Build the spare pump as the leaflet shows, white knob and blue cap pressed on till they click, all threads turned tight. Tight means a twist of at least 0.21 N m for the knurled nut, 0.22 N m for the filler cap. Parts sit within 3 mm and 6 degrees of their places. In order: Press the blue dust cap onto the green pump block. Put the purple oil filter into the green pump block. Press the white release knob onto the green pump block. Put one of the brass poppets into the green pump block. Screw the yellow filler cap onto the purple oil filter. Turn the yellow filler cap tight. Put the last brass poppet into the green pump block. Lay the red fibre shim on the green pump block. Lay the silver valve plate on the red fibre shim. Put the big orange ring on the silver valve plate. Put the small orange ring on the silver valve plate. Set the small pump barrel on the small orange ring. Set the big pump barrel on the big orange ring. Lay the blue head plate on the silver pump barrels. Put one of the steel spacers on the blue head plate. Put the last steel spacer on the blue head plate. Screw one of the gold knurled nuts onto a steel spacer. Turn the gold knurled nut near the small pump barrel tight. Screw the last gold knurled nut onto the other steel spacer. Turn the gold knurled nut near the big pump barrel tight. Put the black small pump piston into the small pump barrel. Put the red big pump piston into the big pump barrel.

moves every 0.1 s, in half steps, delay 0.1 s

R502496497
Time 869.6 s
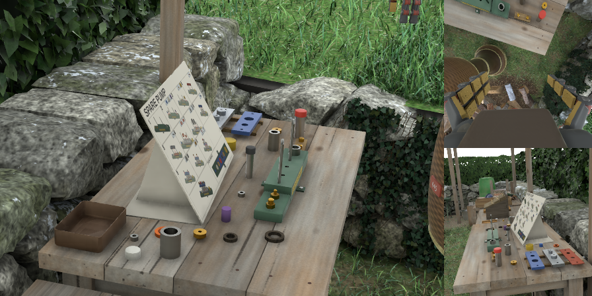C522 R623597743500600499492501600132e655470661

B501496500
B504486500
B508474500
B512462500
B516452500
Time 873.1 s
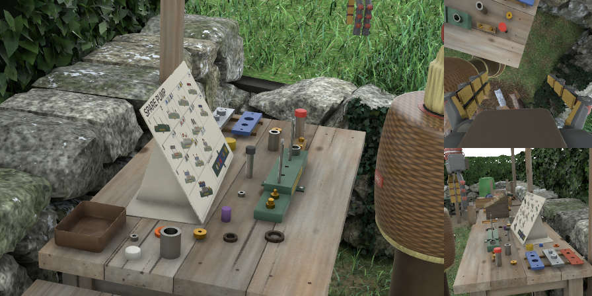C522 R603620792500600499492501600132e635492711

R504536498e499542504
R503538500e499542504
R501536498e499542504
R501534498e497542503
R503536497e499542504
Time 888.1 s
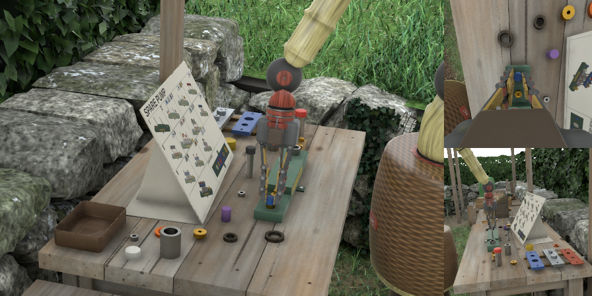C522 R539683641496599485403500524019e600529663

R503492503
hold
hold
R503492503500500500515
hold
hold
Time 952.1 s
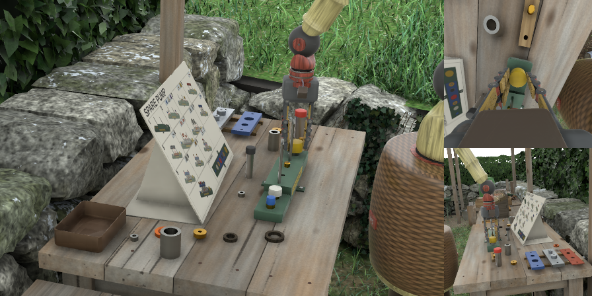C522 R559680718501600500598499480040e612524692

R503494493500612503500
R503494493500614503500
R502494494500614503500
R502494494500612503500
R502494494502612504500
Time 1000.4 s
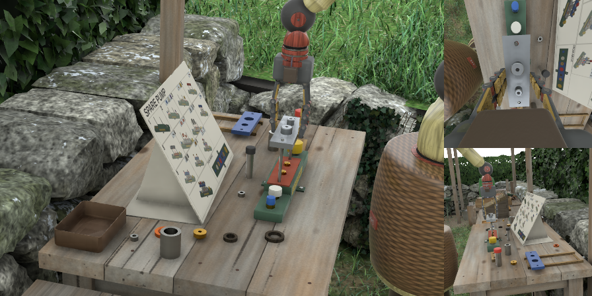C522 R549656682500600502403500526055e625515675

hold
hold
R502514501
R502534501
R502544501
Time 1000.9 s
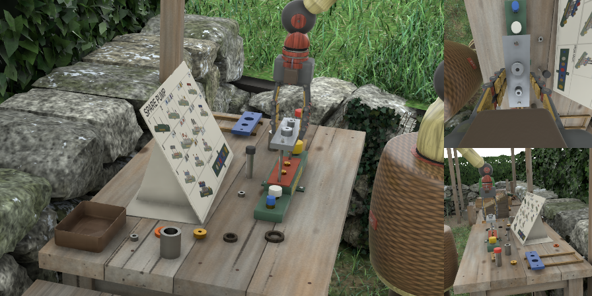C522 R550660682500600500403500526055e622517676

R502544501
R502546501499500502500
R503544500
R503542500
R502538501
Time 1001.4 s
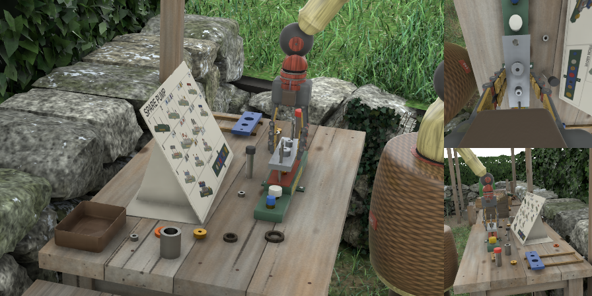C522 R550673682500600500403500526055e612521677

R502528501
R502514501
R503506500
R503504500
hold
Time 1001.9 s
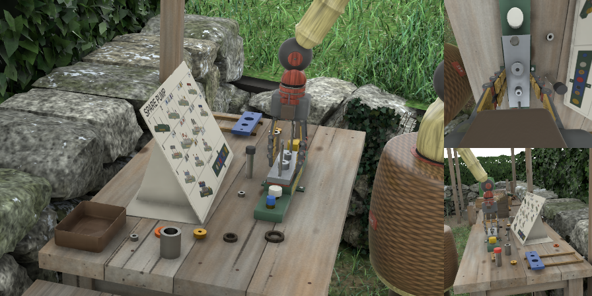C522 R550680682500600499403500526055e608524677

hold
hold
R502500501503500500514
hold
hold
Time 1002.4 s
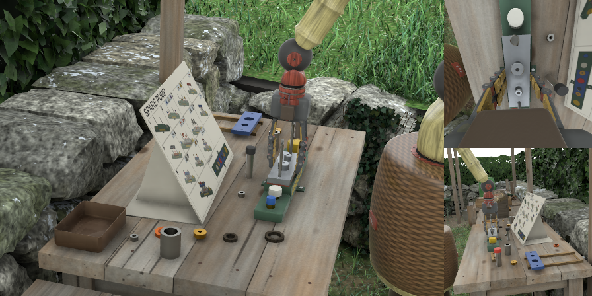C522 R550680682500600499403500526055e608524678

hold
hold
hold
hold
hold
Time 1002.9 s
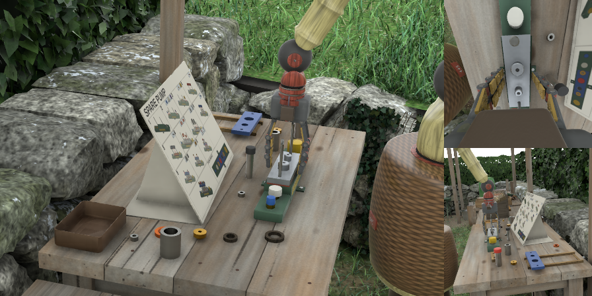C522 R550680682500600500403500526070e608524677

hold
hold
R502472501
R501446498500500500495
R500434484500502500500
R496440466500504500500
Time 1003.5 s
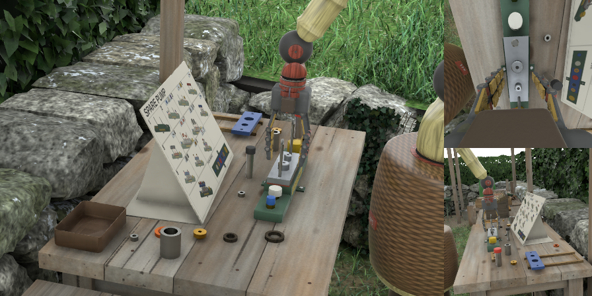C522 R549672681500600500404500527070e615520676

R487454443500508500500
R479470424500510500500
R473482409498510499500
R469486401497512500500
R465486397497512500500
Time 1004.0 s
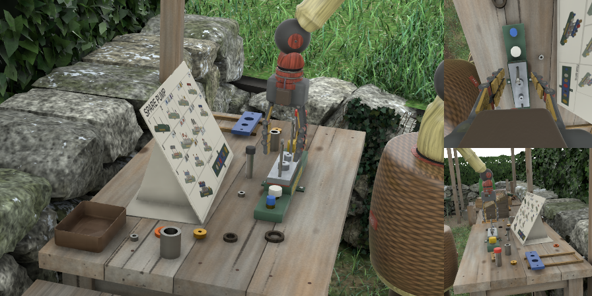C522 R543664660500600501406500535065e615519669

R462484400497512500500
R457486404497512500500
R450486406497512500500
R442486410497514500500
R438486414497514500500
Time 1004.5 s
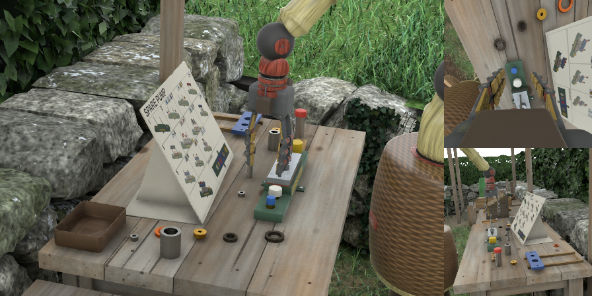C522 R531661633501600501411500546065e605523659

R429486422499512502500
R421484429497512503500
R414484441496512502500
R407484453497512500500
R401486467499512502500
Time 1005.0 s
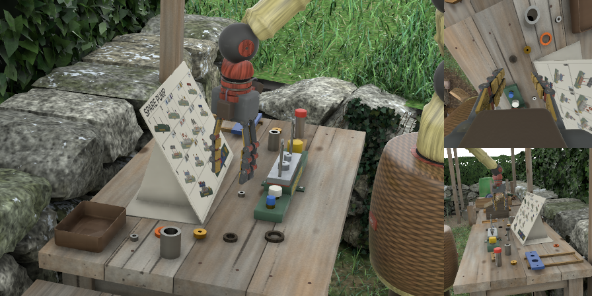C522 R508657615501600500417500556065e590531649

R399486478499512502500
R405488493499512502500
R415492504499510502500
R431512509497508503500
R451534510499506504500
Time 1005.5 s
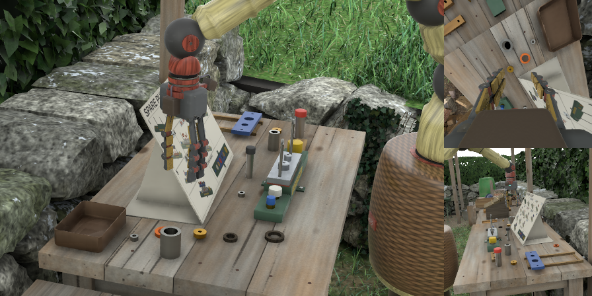C522 R484657612501600500423501564065e574544646

R474560507500504503500
R492578504
R500594503
R502594504
R505578504
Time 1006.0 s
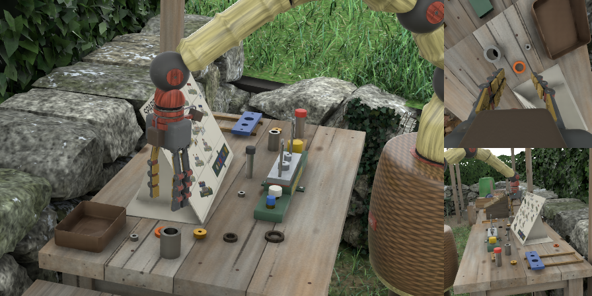C522 R480679613501600500424500566065e565556644

R503552503
R503524503
hold
hold
hold
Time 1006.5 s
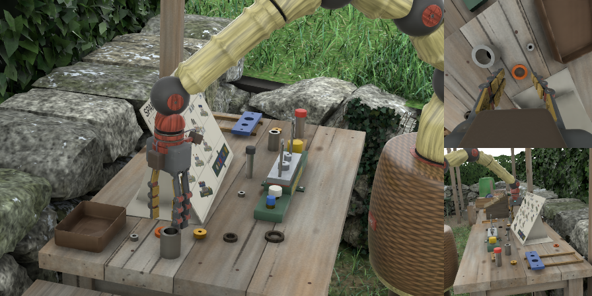C522 R480686613500600500424500565065e563559643

hold
R497508503
R495518503
R496522505
R499518504
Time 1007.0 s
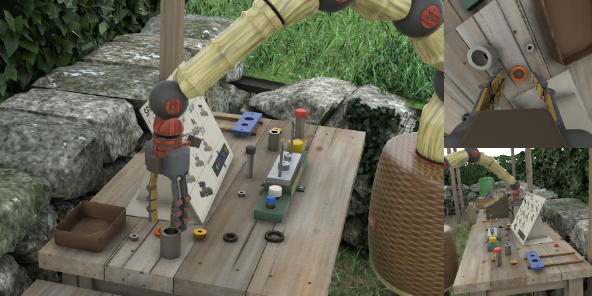C522 R479690613500600500424500565065e562562643

R502512504
R503508503
R502502501
hold
hold
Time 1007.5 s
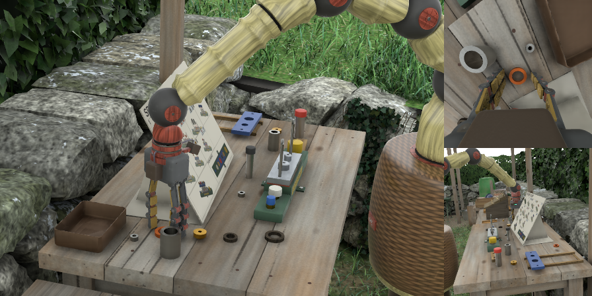C522 R479693613500600500424500565065e561563643

R502496501500500500460
R502496501500500500460
R503496503500500500460
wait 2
R502496501499500502460
R502496501499500502460
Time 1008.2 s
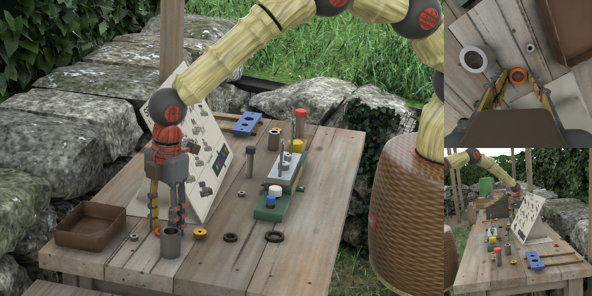C522 R479693613500600500424500565044e561563643

R502496501500500500460
R503496503500500500490
R502496501500500500490
R503496503500500500490
hold
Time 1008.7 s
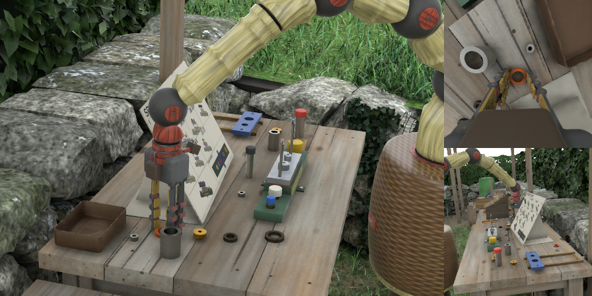C522 R479693613500600500424500565042e561563643

hold
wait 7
R503470503
R503444503
R514428498
R531430497498496499500
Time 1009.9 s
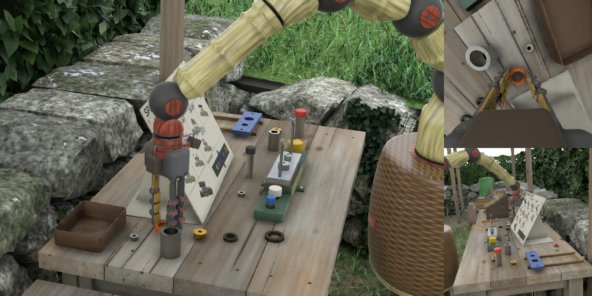C522 R479685613499600500424500565042e564557644

R552440493500494500500
R572452491501492498500
R589460494501490498500
R597460504500488497500
R599460518500488497500
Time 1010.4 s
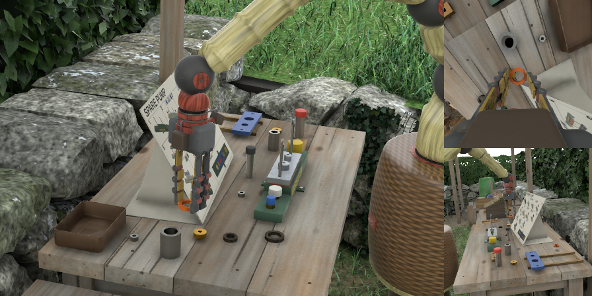C522 R497672611499600500420499560042e580541645

R594460529500488497500
R590460541501488498500
R586460553501488498500
R578460563500488497500
R572460570500488497500
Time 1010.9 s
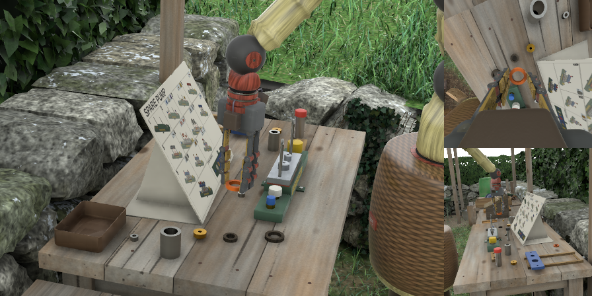C522 R521662621499600500414499550042e600526654

R563460578501488498500
R557460582501488498500
R552460588501488498500
R548460590501488498500
R541464589503488497500
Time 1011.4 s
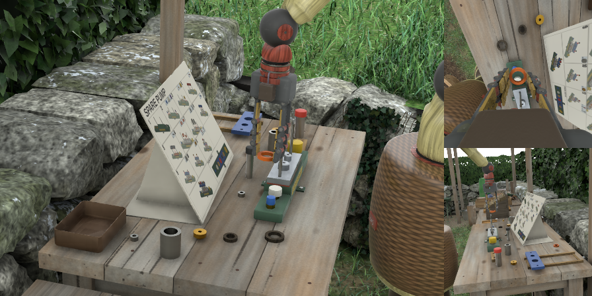C522 R537652643499600499408500540042e619517666

R535470590504488498500
R532482595503488500500
R532492597501490498500
R528502589501490498500
R520512575503492500500
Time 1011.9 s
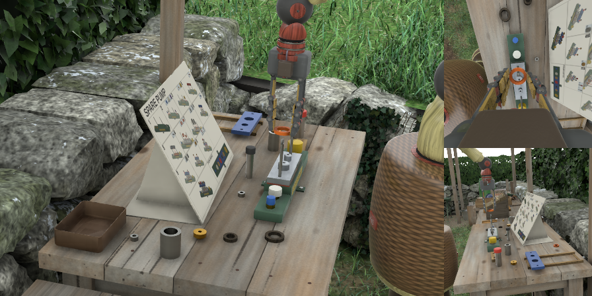C522 R546647667500600499405500530042e629514673

R513526551503494500500
R507540529
R504560514
R501574506
R500566503
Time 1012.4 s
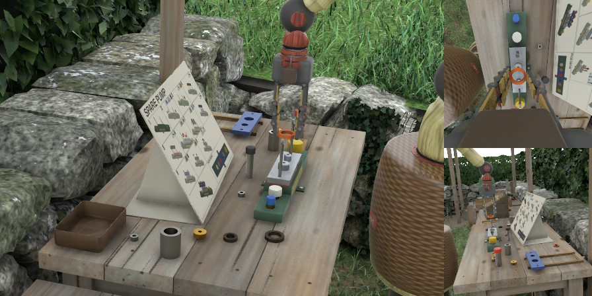C522 R548659676500600500404500526042e621517674

R502548501
R504524501
hold
hold
R502496501500498500500
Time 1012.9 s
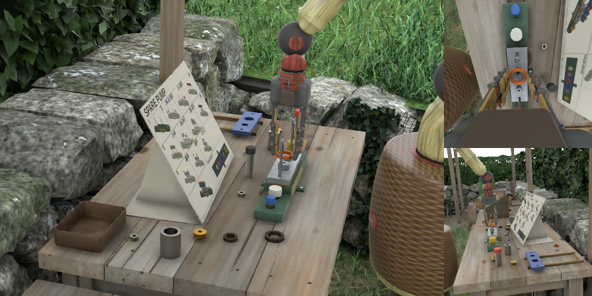C522 R548668676500600500404500526042e617520674

hold
hold
hold
hold
R502506501
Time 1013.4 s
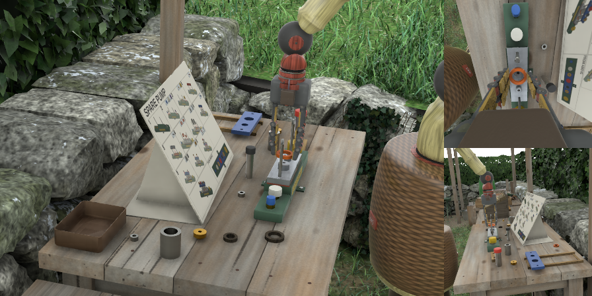C522 R548668676500600500403500526042e616520674

R502514501
R502518501
R502516501
R502514501
R502512501
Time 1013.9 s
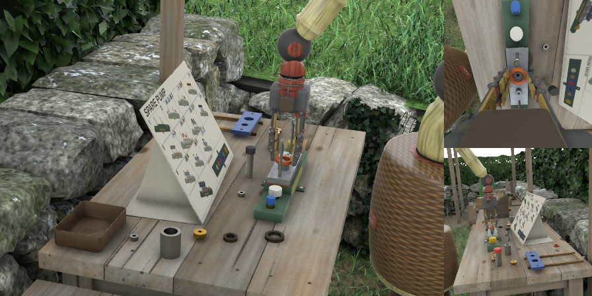C522 R548673676500600500403500526042e613522675

R503512503
R503514503
R502512501
R502508501
R503504500
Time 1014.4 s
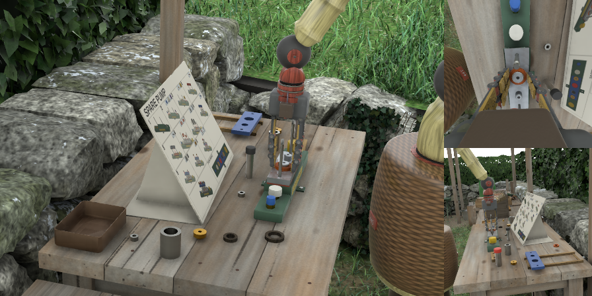C522 R548677676500600500403500526042e610523675

hold
hold
R502500501500500500515
hold
hold
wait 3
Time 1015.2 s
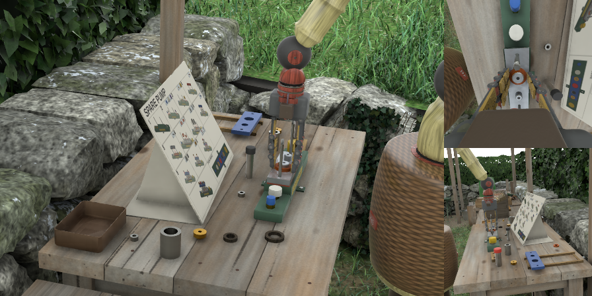C522 R548677676500600500403500526044e610523675

hold
hold
hold
hold
hold
hold
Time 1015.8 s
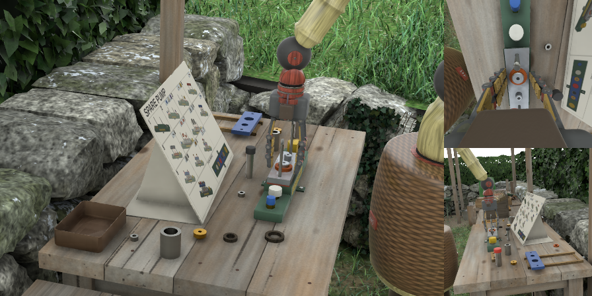C522 R548677676500600500403500526057e610523675

R503472503
R502446504500500500495
R500424516
R497416526500498500500
R494412536
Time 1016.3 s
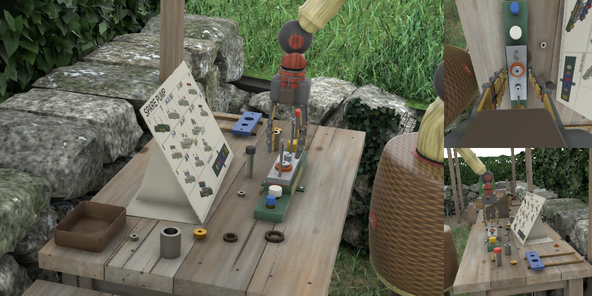C522 R548663679499600500403499525055e620518675

R491414547498496499500
R487430561500494497500
R483452576501494498500
R475476592501492498500
R471494603500490500500
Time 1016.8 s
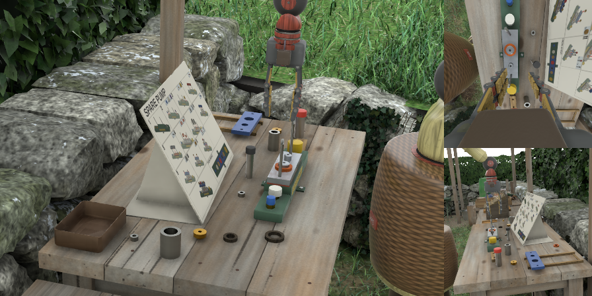C522 R543648697500600499402500520052e624515679

R470512601502490501500
R468522597503492500500
R463532594503492500500
R457538591503490500500
R453540591502490501500
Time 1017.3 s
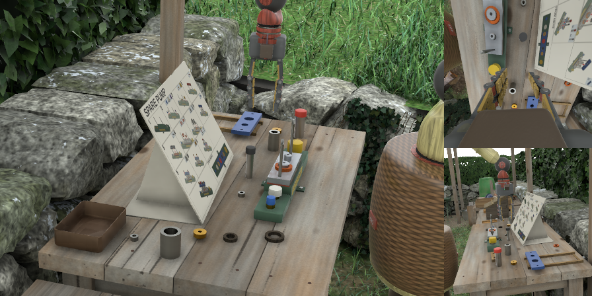C522 R533654723501600499401501511052e609521691

R447540588503492503500
R441540581503492503500
R434540575503490503500
R425540568502490501500
R420540559502490501500
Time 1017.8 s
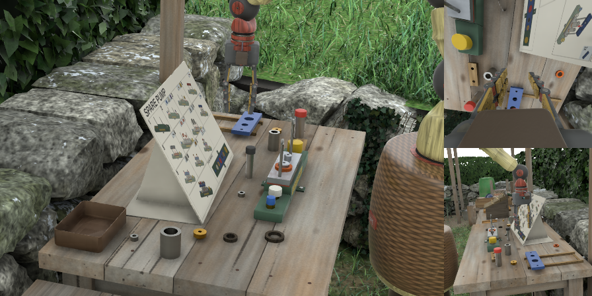C522 R515666745501600499400501502052e590535705

R413540548503492503500
R407538539503492503500
R405538526502490501500
R402540516500490503500
R408538506502492504500
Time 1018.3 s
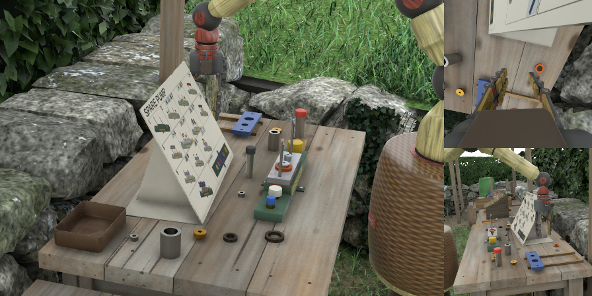C522 R490677755501600499400501493052e571555714

R423536497502494504500
R447536493502496504500
R472536493
R489520494502498501500
R498506496
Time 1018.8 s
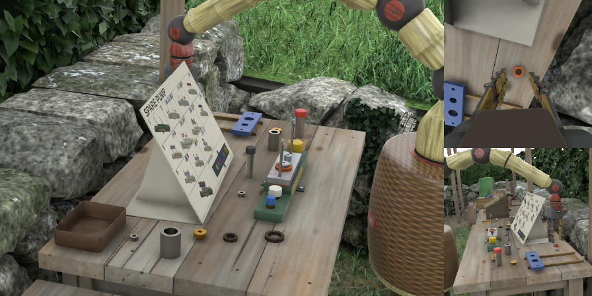C522 R478686754501600500401501490052e562567715

hold
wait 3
R503496497
hold
R501496496
hold
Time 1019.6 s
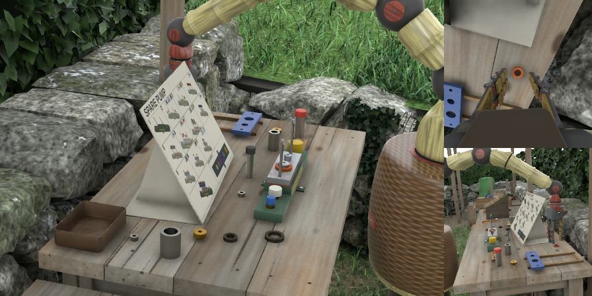C522 R477686754500600500401500489052e562567715

R503496497
hold
R504506498
R504524501
R504532501
R503522500
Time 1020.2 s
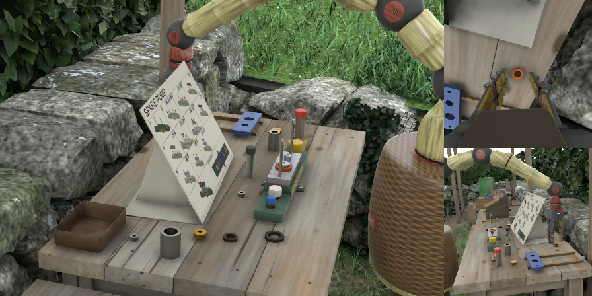C522 R477690754500600500401500489052e561570715

R501506498
Re492504504
hold
R503496497499500502460
R504498498499500502460
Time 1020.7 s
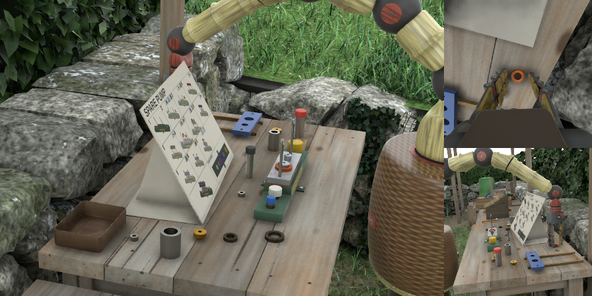C522 R477692754500600500401500489052e560570716

R504496498500500500460
hold
hold
R501496498500500500460
R501496498500500500460
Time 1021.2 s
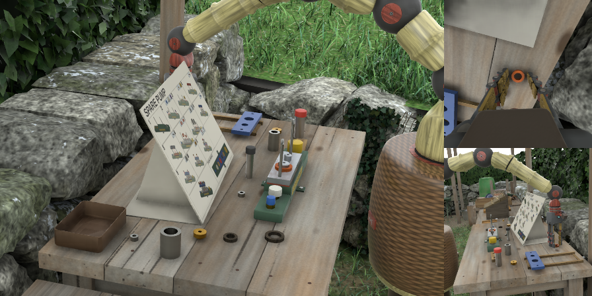C522 R477693754500600500401500489038e560570716

R503496500500500500467
R504496498
hold
hold
hold
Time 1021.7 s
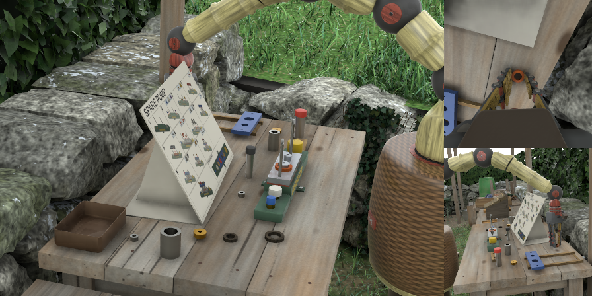C522 R478692754500600500401500489030e561570716

hold
hold
R506472499
R510450500502502501500
R527436504502504501500
R551442507500504500500
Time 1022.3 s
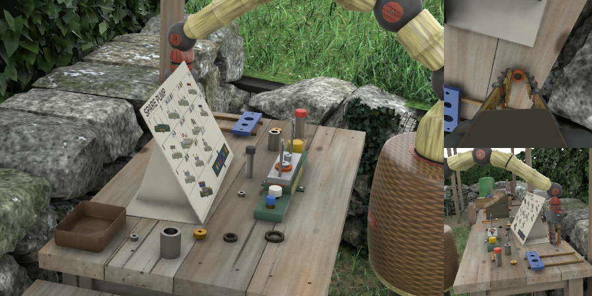C522 R479686754499600500400499490030e564563715

R572450509498506499500
R590456506498508499500
R597458498500508500500
R597458485501508498500
R594458473500510497500
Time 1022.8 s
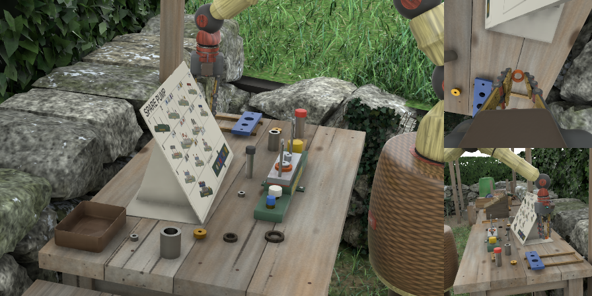C522 R500674756498600500400498497030e580544712

R591458463500510497500
R586458451500510497500
R580458441500510497500
R574458434500508497500
R568458429498508499500
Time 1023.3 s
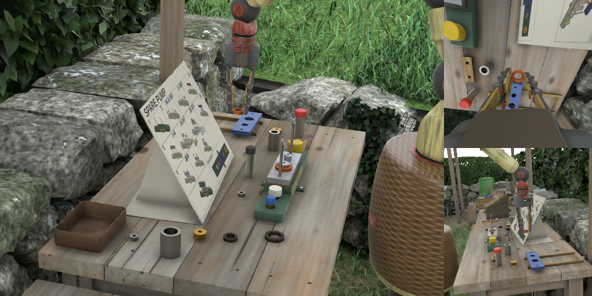C522 R524664744499600501400499506030e599528701

R563460422497508497500
R558458418497510497500
R550458415498510499500
R546458411498510499500
R541460410498508499500
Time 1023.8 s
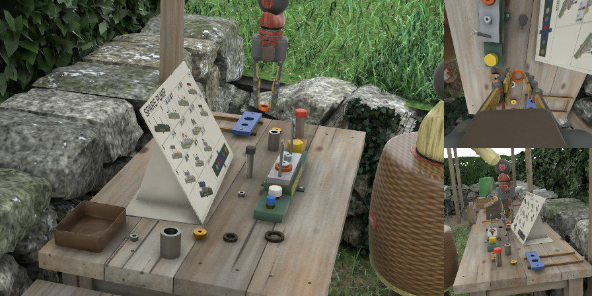C522 R539654723499600501401499515030e616518687

R539462410498508499500
R537474409498508499500
R533486408498508499500
R527498419497508500500
R519510431497508500500
